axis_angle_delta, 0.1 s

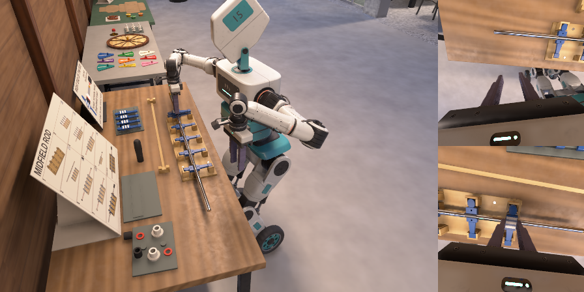R 316 -275 78, 0 0 -100, -24 -97 0, 31. L 340 410 187, 0 0 -100, 0 -100 0, 44. Base. Camera 870 1260 994, -38 -72 -59, -88 48 -2

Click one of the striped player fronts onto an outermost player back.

right position: 0.0 0.0 -0.6; rotation: 0.48 -0.87 0.11 0.1; gripper: 2.1
base: 0.0 0.0 0.0
